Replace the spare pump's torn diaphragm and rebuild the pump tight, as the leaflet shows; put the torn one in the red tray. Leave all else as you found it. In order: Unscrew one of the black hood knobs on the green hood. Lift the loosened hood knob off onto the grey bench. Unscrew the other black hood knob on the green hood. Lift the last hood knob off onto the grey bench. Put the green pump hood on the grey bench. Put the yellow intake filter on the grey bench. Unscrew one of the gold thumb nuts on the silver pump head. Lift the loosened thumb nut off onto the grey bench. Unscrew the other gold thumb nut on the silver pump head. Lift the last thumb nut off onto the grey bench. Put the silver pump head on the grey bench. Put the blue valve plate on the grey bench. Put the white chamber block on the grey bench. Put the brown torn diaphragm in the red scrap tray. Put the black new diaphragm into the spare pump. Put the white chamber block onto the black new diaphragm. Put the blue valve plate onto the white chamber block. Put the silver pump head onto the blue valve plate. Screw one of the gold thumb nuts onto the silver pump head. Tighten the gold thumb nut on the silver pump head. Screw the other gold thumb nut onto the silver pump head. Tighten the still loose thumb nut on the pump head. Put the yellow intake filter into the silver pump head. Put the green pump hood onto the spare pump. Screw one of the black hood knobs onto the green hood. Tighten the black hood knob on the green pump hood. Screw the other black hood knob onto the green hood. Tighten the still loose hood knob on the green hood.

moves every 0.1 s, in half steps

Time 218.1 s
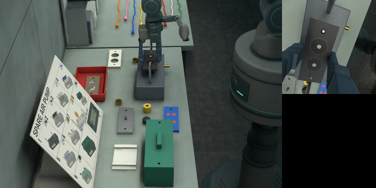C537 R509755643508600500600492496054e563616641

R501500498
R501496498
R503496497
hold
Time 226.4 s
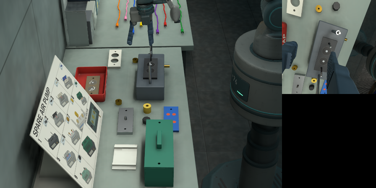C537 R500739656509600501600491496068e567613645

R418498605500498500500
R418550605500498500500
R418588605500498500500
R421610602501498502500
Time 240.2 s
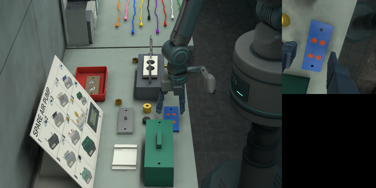C537 R528774585508600500600492495068e561624606

hold
hold
hold
R502518501
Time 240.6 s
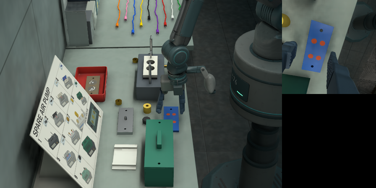C537 R528774585508600500600492495068e561624606

R502538499
R500544500
R498534501
R499520502
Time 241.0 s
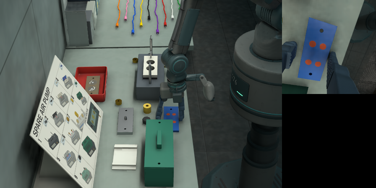C537 R528783585509600500600491495068e556630603

R497508503
hold
hold
hold
R502498499498500501460
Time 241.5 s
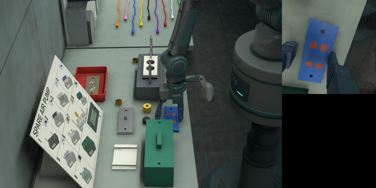C537 R527783585509600500600491495068e555631603

R502498499498500501460
R501498502500500500460
hold
R502498501500500500460
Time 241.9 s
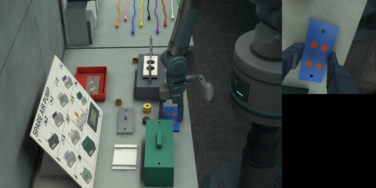C537 R527783585508600500600492495055e555631603

R502498501500502500490
R502498501500500500490
R501498502500500500490
hold
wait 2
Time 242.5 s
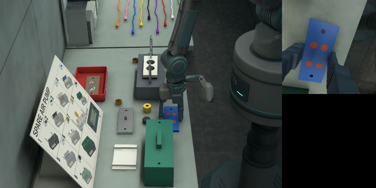C537 R527783585508600500600492495054e555631603

hold
R502476501
R502452501
R502420501
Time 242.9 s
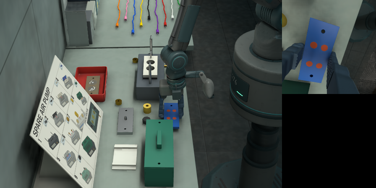C537 R528777585508600499600492495054e557628604

R501398504
R497386511
R493386527
R482388559
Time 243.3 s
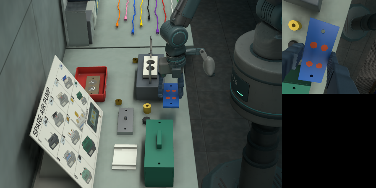C537 R526754589508600499600492495054e570615613

R473390593
R467394616
R465402623
R463430623
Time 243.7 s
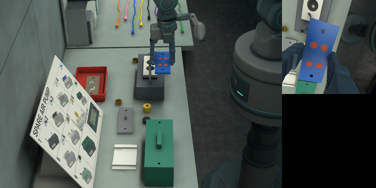C537 R519733612508600498600492495054e582606628

R464462625
R463492623
R466514618
R472544596
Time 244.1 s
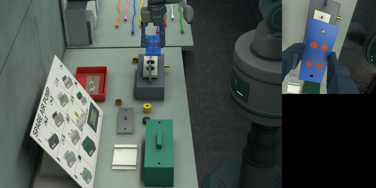C537 R512733637509600499599491495054e580606637

R480568568
R490574536
R498564513
R502544501
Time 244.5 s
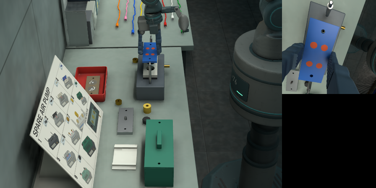C537 R509747644509600500599491495054e569612641

R503526497
R503510497
hold
R502498499
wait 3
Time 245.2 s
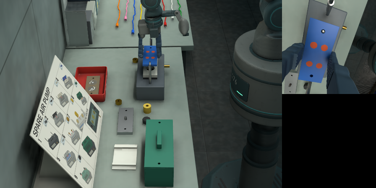C537 R509750643509600500599491495054e567613641

R503496497
hold
R503498497
hold
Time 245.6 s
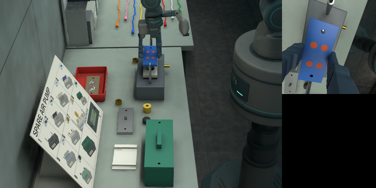C537 R509750643509600500599491495054e567613641

hold
hold
R502498499502500501500
R502502499
R504506499502498501500
